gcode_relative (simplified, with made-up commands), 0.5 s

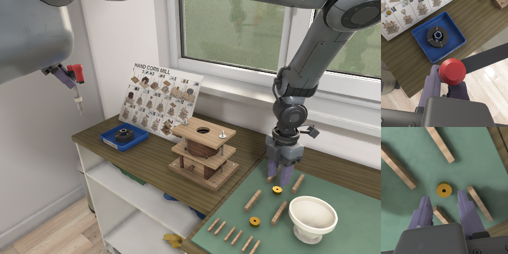R 360 -503 853, 0 0 -100, 70 71 0, 38. L 453 239 1044, 23 -52 -82, -91 -42 0, 15. Base. Camera -299 -462 1366, 83 28 -49, 30 -95 -3

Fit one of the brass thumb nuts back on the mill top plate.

T1 G91 G1 X0.2 Y-1.0 Z-4.7 A-0.2 B0.0 C0.5 S38.1
T2 G91 G1 X0.0 Y0.0 Z0.0 A0.0 B0.0 C0.0 S0.0
